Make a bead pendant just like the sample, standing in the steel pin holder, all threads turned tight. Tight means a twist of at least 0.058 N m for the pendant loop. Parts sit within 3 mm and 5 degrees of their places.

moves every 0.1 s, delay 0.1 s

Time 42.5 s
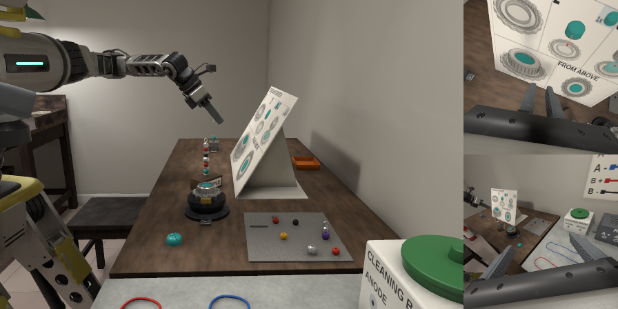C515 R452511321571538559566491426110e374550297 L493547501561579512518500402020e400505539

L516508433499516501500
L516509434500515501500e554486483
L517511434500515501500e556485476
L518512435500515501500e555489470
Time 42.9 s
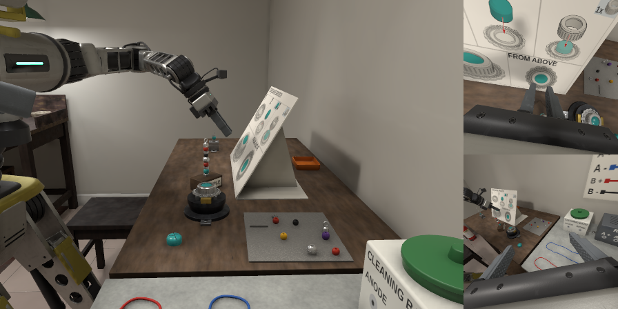C515 R452511321571538559566491426110e374550297 L500551472560580498495501400020e423499534

L518514436500515501500e551494467
L519515437500515501500e548498462
L520517438500515501500e543501460
L521520439499515501500e539507457
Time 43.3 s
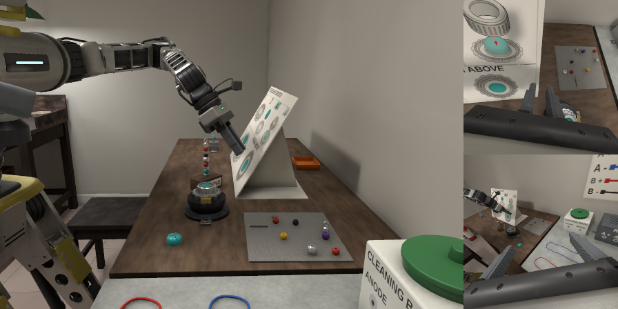C515 R452511321571538559566491426110e373550297 L508558444556581485473501404020e445496519

L523524442500515501500e535510454
L525529446500514501500
L526534456500511501500
L525535467500509500500
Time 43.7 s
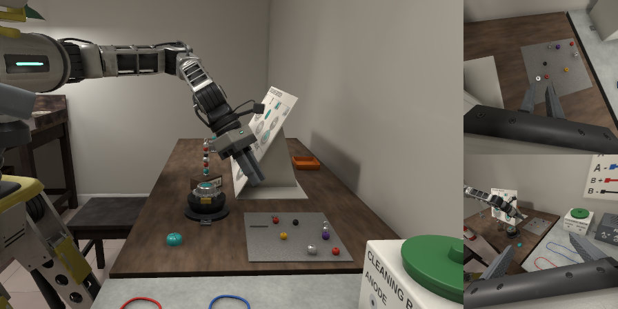C515 R452511321571538559566491426110e374550297 L518569420550583474454500411020e461500499

L519528482
L512518494500502499500
L507509500
L503505501500501500500
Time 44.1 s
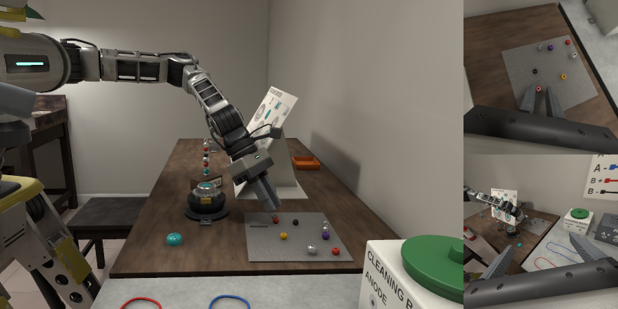C515 R452511321571538559566491426110e374550297 L524579413548583471448500415020e466507488

L502502500
hold
hold
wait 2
L502506499
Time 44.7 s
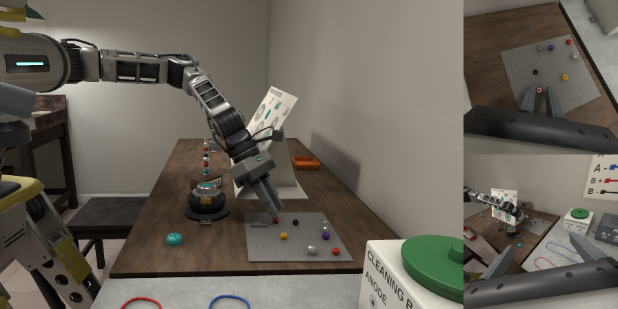C515 R452511321571538559566491426110e374550297 L525580412548583471447500415020e466508487

L505511498
L504513498
L502510499
L500506500
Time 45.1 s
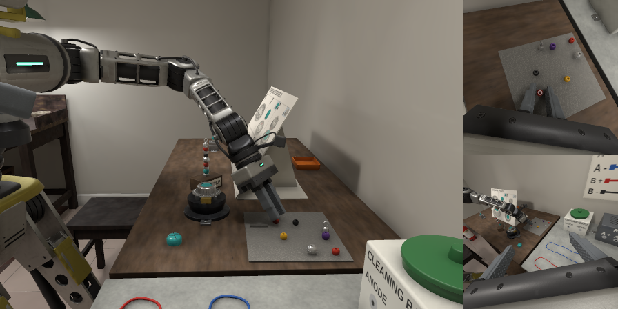C515 R452511321571538559566491426110e374550297 L526584412548583471447500415020e466510485

L500503500e500499499
Le501496498
L501500500500500500488
hold
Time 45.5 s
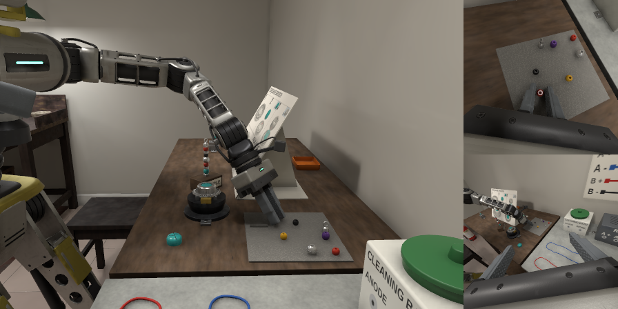C515 R452511321571538559566491426110e373550297 L526586412548583471447500415020e466510484

L500500500
hold
L499497500
L498485501
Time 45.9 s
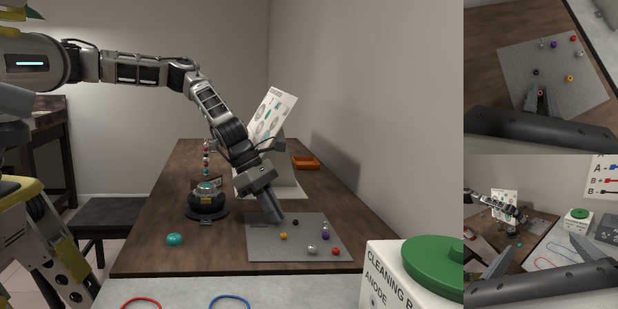C515 R452511321571538559566491426110e374550297 L527586412548583471447500415013e466510484

L496470504500499500500
L486458514500496500500
L475454527500492500500
L472459541500489500500
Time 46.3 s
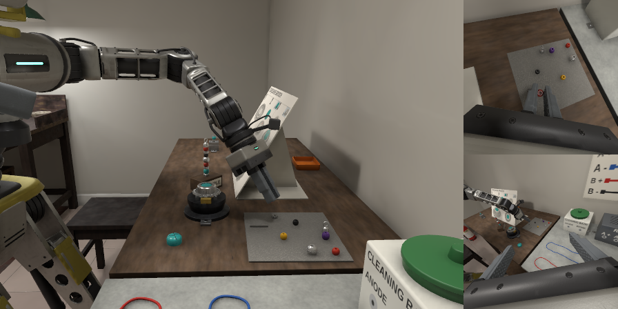C515 R452511321571538559566491426110e374550297 L522572416549582472451500413013e465504490

L473467552500488501500e473481547
L475474559500486501500e467485548
L477479562500485500500e463489545
L478483564500485500500e458495543
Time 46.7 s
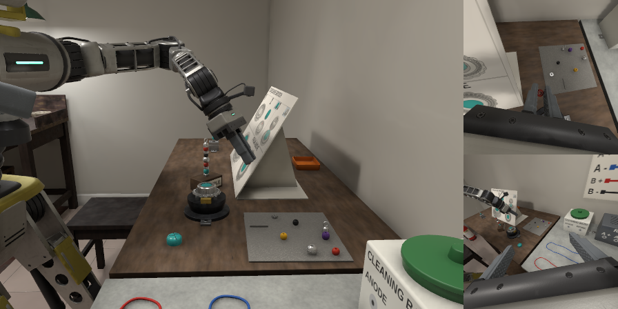C515 R452511321571538559566491426110e373550297 L511558439554582482468500405013e454496510

L479484565500485501500e454499540
L480487567500484501500e451504536
L481489567501484501500
L482490568501484500500
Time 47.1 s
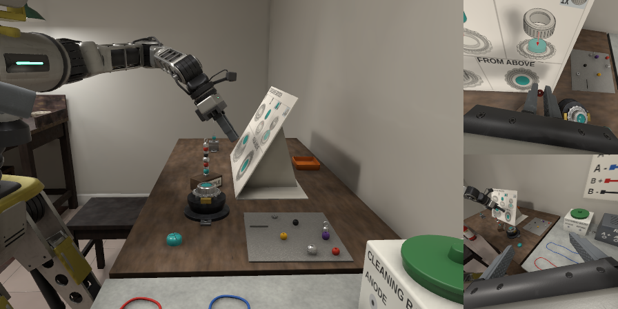C515 R452511321571538559566491426110e374550297 L502551466556582494490499400013e434495527

L483491568500484500500
L483493569500484501500
L484494569500484501500
L484496569501484500500
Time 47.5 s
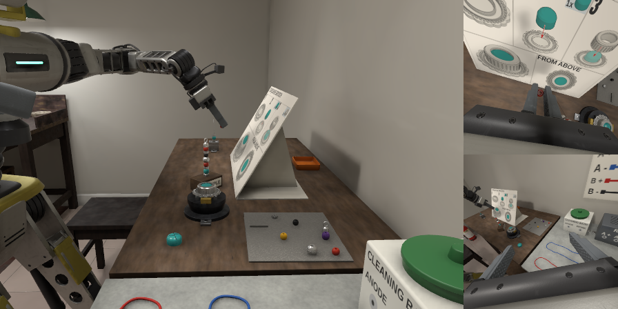C515 R452511321571538559566491426110e373550297 L495547496556583507514499401013e411501537

L485496569501485500500e460515502
L486497569500485500500e466515500
L487499569500484500500e472512499
L488500570501484500500e480509498
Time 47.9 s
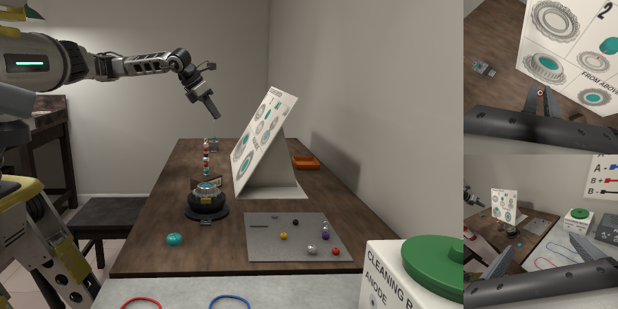C515 R452511321571538559566491426110e373550297 L489546525553583519536499407013e393507539

L490501569501484500500e488507498
L492503569500484500500
L493507568500485500500
L497509564501486500500
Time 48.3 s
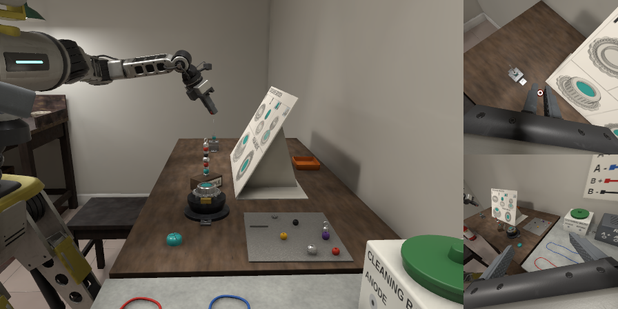C515 R452511321571538559566491426110e373550298 L484547555547583531557499418013e387510538

L501510556501488500500
L502512538501492500500
L502512519501496500500e506501500
L502508507
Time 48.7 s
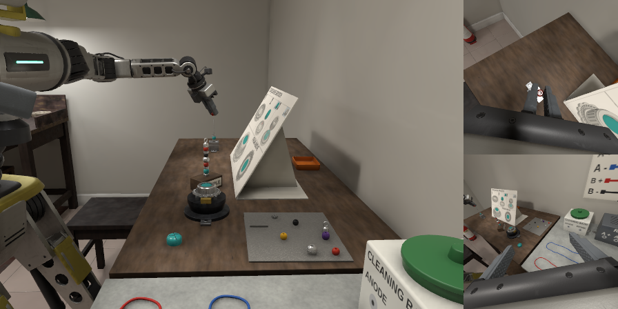C515 R452511321571538559566491426110e373550298 L484552576541583538568500427013e391508539

L502504501
L501502499500500500500
hold
hold
L500503500
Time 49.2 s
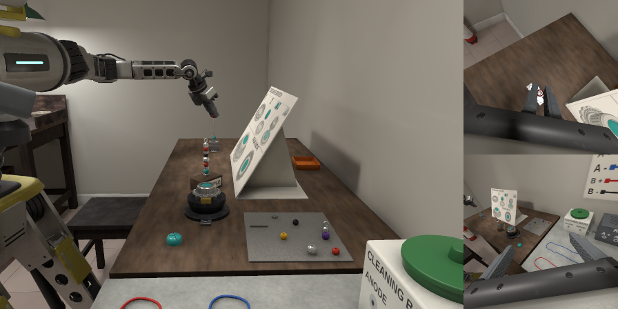C515 R452511321571538559566491426110e373550297 L485554577541583539569500427013e392508539

L500506499
L500507499
L500507500
L500513500
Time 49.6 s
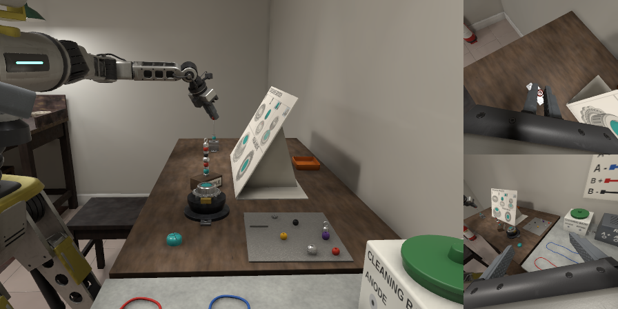C515 R452511321571538559566491426110e373550297 L485556577541583539569500427013e392508539

L500520500
L500526500
L500527500
L500521500
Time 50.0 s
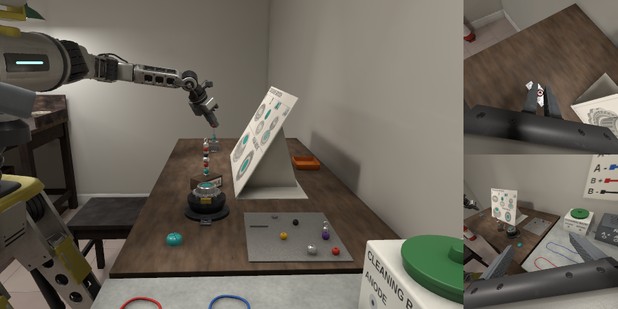C515 R452511321571538559566491426110e373550297 L485565577541583539569500427013e393508539

L500514500
L499508500
L500504500500500500511
L500501500
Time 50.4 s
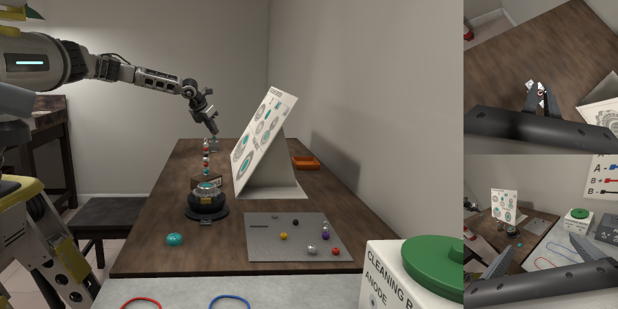C515 R452511321571538559566491426110e373550297 L485571577541583539569500427016e394507539

hold
hold
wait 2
L500485500
L500469499
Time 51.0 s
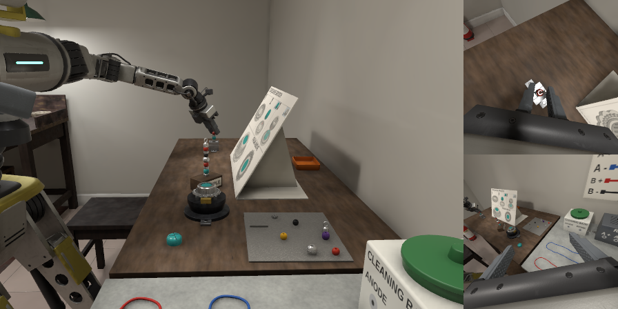C515 R452511321571538559566491426110e373550297 L485571577541583539569500427024e394507539

L500454493500501500500e490506499
L501448484500503500504
L503460465501506499500
L505478445501509499500
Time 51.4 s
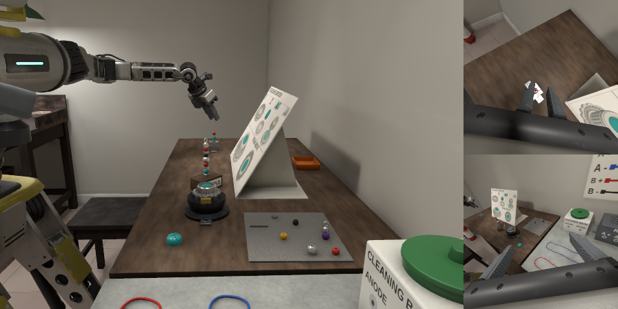C515 R452511321571538559566491426110e374550297 L485553573542582538567500426028e391509539

L506488435501511499500
L508491433501511499500e502501500
L509493432500511499500e507500501
L510495432500512499500e514496501
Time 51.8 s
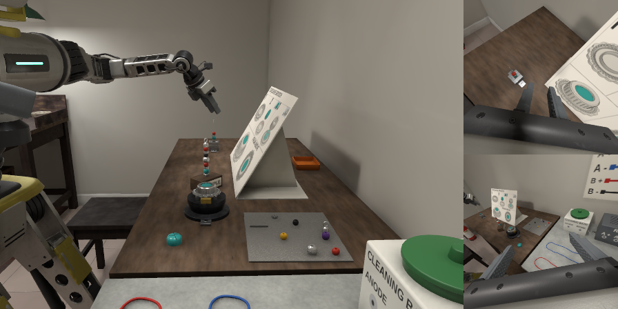C515 R452511321571538559566491426110e374550297 L487546548549581533556500417028e389509538

L511497432500512499500
L512497432500512499500
L513499433500512499500
L514500433500512498500
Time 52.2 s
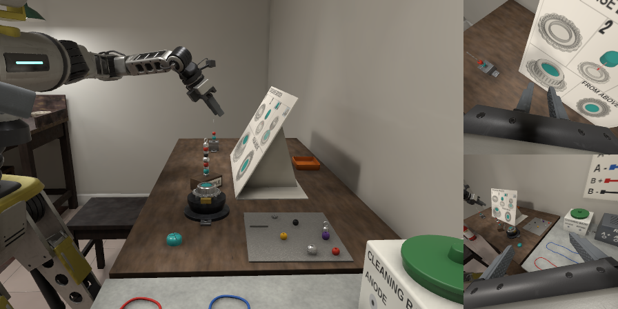C515 R452511321571538559566491426110e373550297 L491543519555580525541500409028e397506539

L515502433500512498500
L516503434500512499500
L517504434500512499500e552483483
L517506435500512498500e553482476
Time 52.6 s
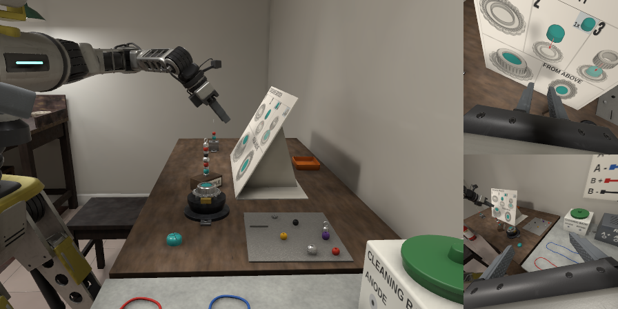C515 R452511321571538559566491426110e373550297 L498544490560578515524500403028e416499536

L518507436500511498500e552486472
L519509436500511498500e551492467
L520512436500512498500e548496463
L520513437500512498500e544501460
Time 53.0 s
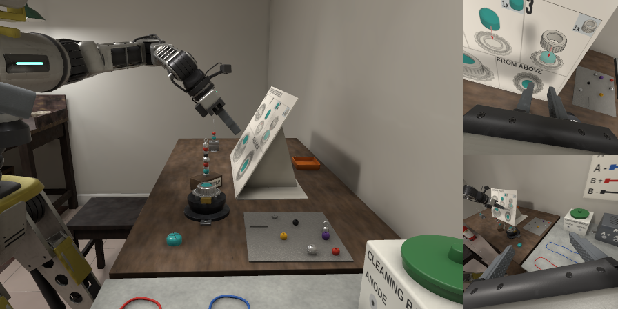C515 R452511321571538559566491426110e374550297 L505547462564577505508500400028e439493524

L521515438499512499500e539503458
L522517439499511499500e535506456
L523519440500511498500e531510454
L523520440500511498500e526514455
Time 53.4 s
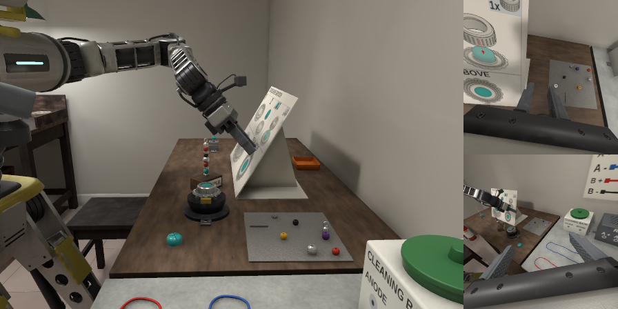C515 R452511321571538559566491426110e373550297 L514554435565575494491500400028e457494505

L524522442499511498500e521516455
L525524443499511498500e517517454
Re500500501 L526527445500511498500e513520452
L526528447499511498500e509522451
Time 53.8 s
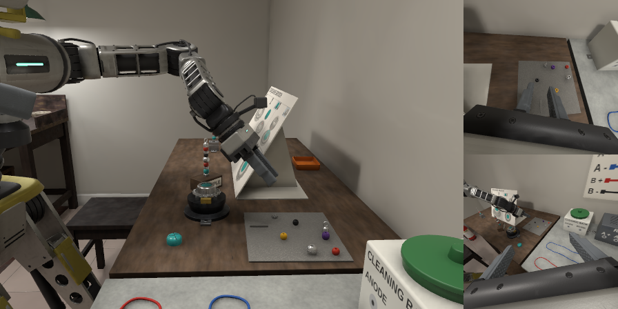C515 R452511321571538559566491426110e374550297 L524564409565574483475500403028e467501484

L524529452499510498500
L522526459499508498500
L517519471500506499500
L511511484500503499500
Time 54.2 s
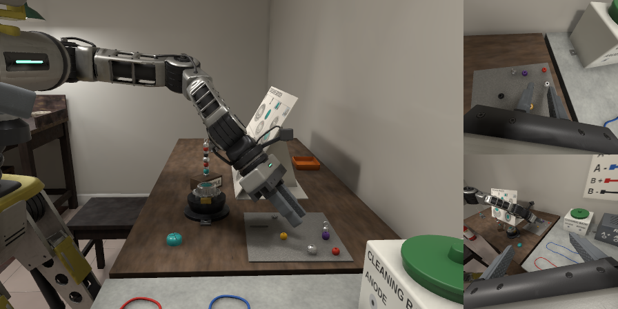C515 R452511321571538559566491426110e373550298 L534576388563572473461499408028e469511463

L506505494
L503502498500501499500
L502500500
hold
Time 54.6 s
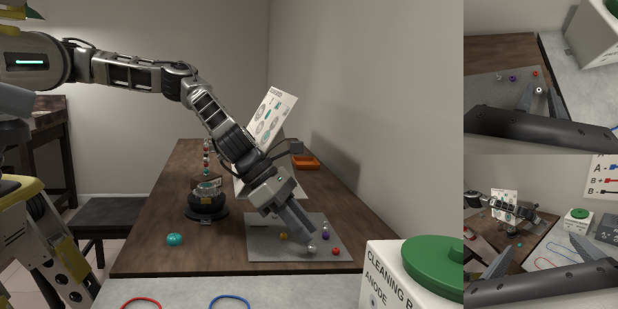C515 R452511321571538559566491426110e373550298 L537579383563572471458500409028e468514457

hold
hold
hold
L504507499
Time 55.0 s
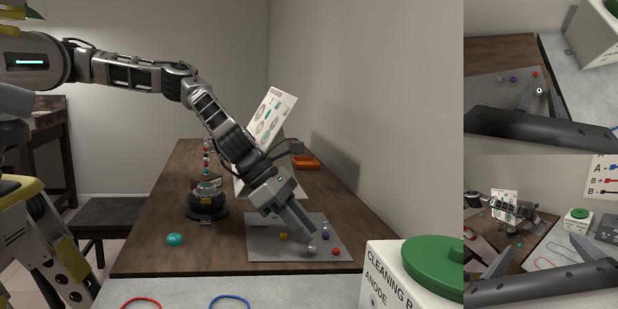C515 R452511321571538559566491426110e373550298 L537579383563572471458500409028e468514457

L507513499
L505514499
L502511499
L501507500
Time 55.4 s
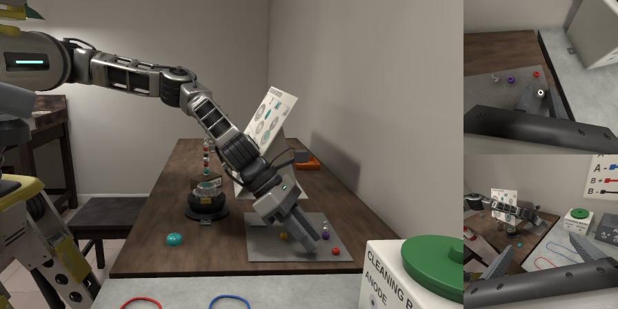C515 R452511321571538559566491426110e373550298 L539583382563572471458500409028e467517455

L500504500
L500501500
L500501500500500500482
hold
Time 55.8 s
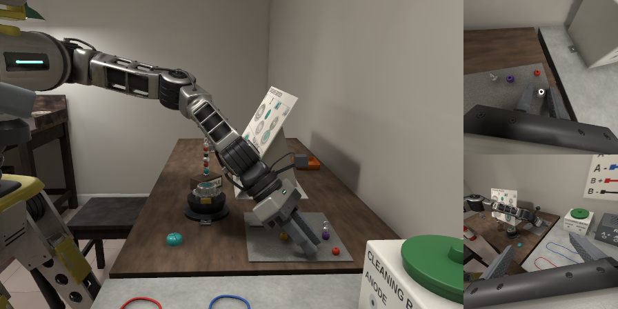C515 R452511321571538559566491426110e373550298 L539585382563572471458500409027e467518454

hold
hold
L500497500
L499485502
L496472508500498500500
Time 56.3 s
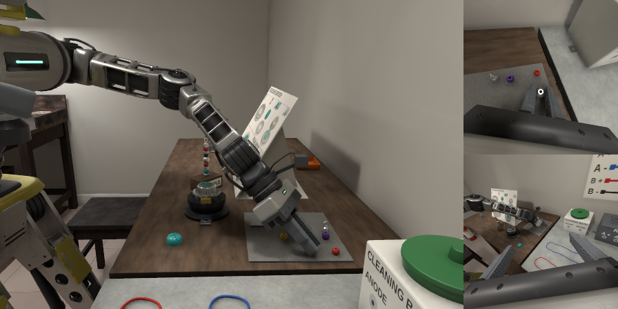C515 R452511321571538559566491426110e373550298 L539585382563572471458500409018e467518454

L488467525500495500500
L479467541500492500500e504472549
L475468551500491501500e499471555
L474470555500490501500e494474554
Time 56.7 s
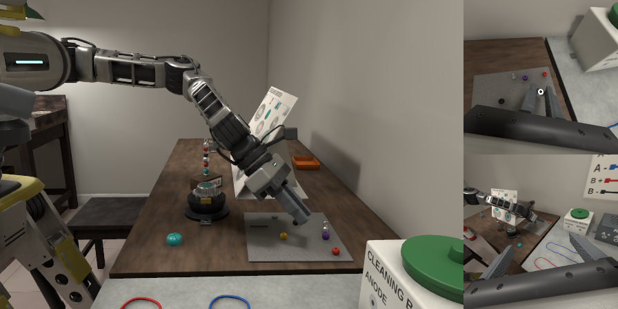C515 R452511321571538559566491426110e374550297 L534572392566571475464500407018e469509468

L474471557500489501500e488477553
L474474558500489500500e484482551
L475477560500489500500e480485548
L476478561500488501500e475485549
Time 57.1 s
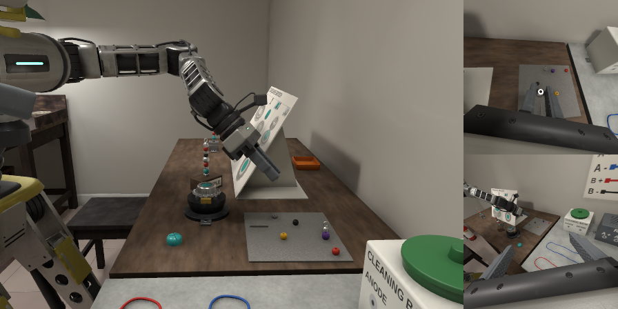C515 R452511321571538559566491426110e374550297 L523559416568571485479499402018e465499491

L476482562501488501500e471490548
L477483563501488501500e466492547
L477485564500488500500e461495545
L478487565500488500500e456499543
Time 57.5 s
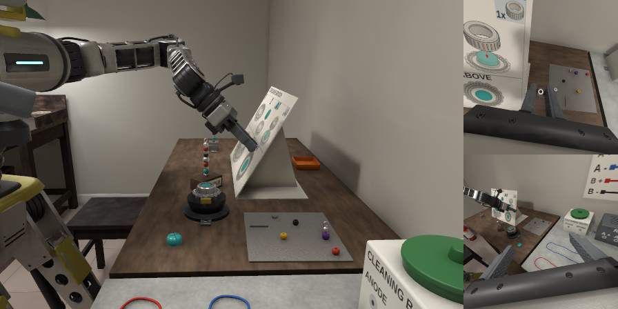C515 R452511321571538559566491426110e374550297 L513550443570572496495499400018e452494511

L479489566501488501500e453504539
L480491567501488501500e448508536
L480493567500488500500e444510531
L481494568500488500500
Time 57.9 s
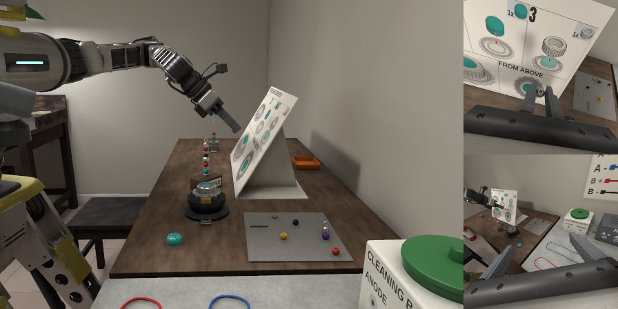C515 R452511321571538559566491426110e374550297 L504545471569572508513500401018e432495529

L482496567500488501500
L483498568500488501500
L485499568501488500500
L485501568501488500500
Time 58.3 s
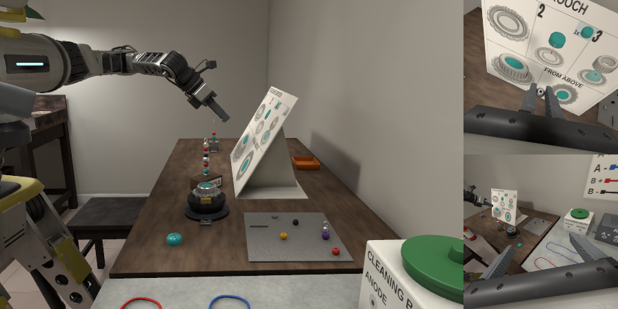C515 R452511321571538559566491426110e374550297 L496543500567572520530499404018e407503538

L486502568500488500500
L487504568500488500500
L488505568501488500500e475509497
L489506568501488500500e482508497
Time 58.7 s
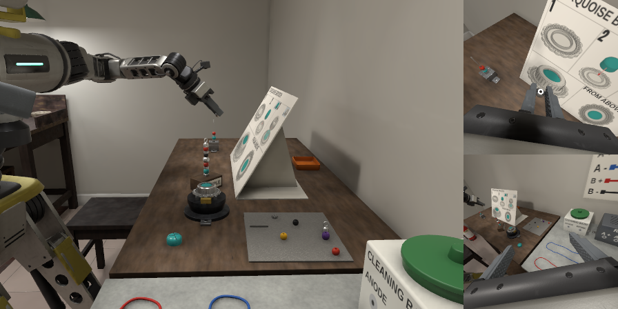C515 R452511321571538559566491426110e374550297 L490544529562572531546499411018e389509538

L491507567500488500500e487505498
L492509567500488500500e494503499
L493510563501489500500e500500500
L494510557501490500500e505498501
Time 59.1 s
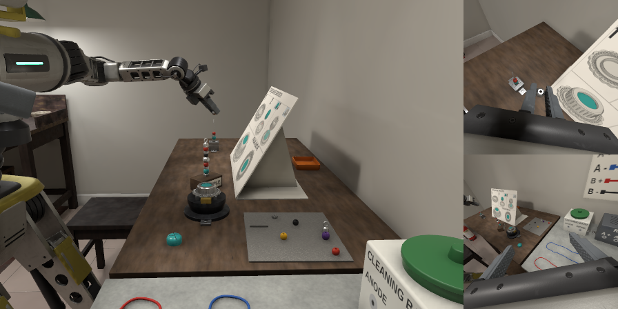C515 R452511321571538559566491426110e374550297 L486547558555572542561499421018e384511538

L497510539500493500500e506498501
L499510520
L501507507501499500500
L501505502
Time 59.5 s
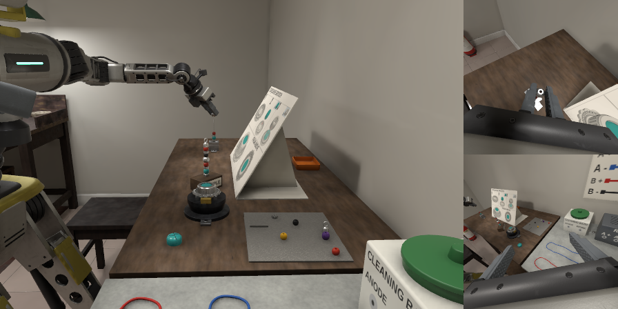C515 R452511321571538559566491426110e374550297 L484552576551572547569499427018e385511538

hold
hold
L500500499
hold
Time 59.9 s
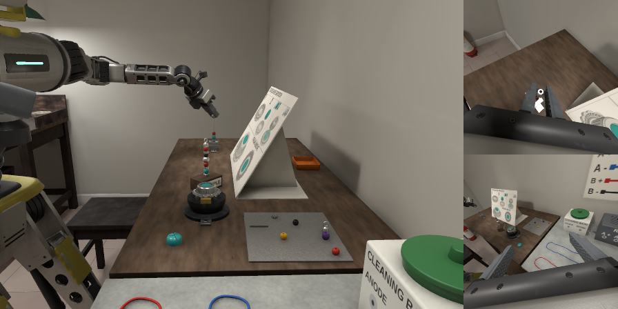C515 R452511321571538559566491426110e374550297 L485553577550572548569500427018e386510538

hold
L499502500
L499505500
L500507500
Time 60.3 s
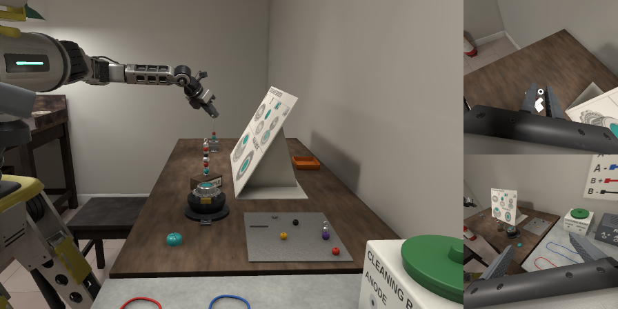C515 R452511321571538559566491426110e374550297 L484553577550572548569500427018e386510538

L500507500
L500514500
L500523500
L500525500
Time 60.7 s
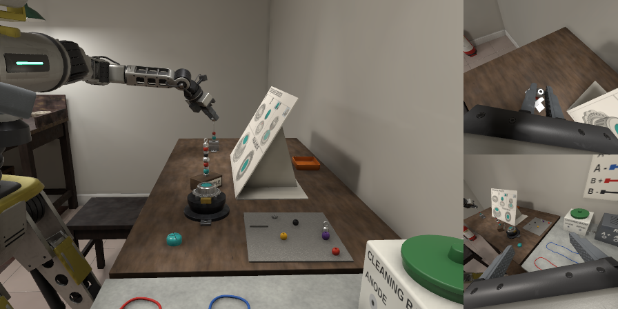C515 R452511321571538559566491426110e374550297 L484557577550572548569500428018e386510538

L500522499
L500514499
L500507500500500500510
hold
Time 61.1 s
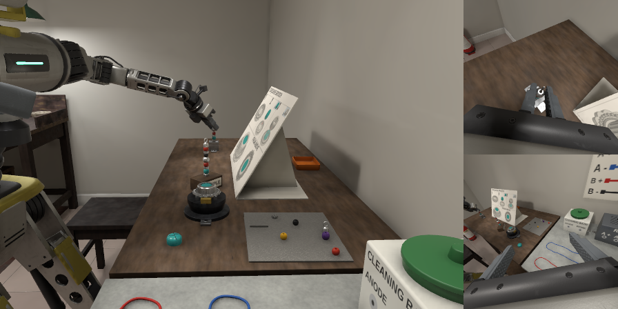C515 R452511321571538559566491426110e374550297 L484567576550572548569500427018e388509538

L500501500
hold
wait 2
L500484500
L499468498e490505498
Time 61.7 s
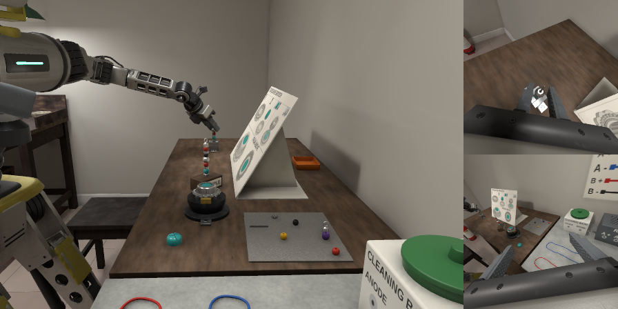C515 R452511321571538559566491426110e374550297 L484567577550572548569500428028e388509538

L498456486500502500500
L497454471499505500495
L495464453499507500500
L494476439500509500500e487506497
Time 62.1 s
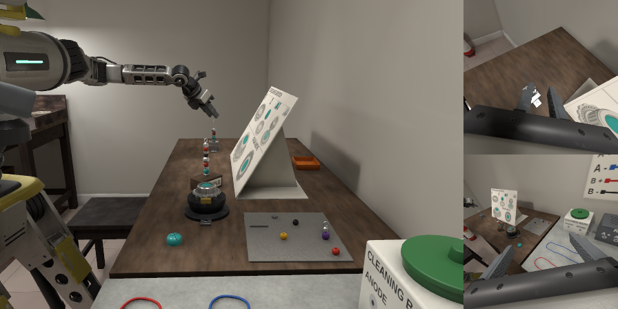C515 R452511321571538559566491426110e373550298 L484550570552572546566500425023e383511537

L496485432500511500500e492504498
L499488431500512501500e500501500
L502492430499512501500e509497502
L505494429499512500500e518494503
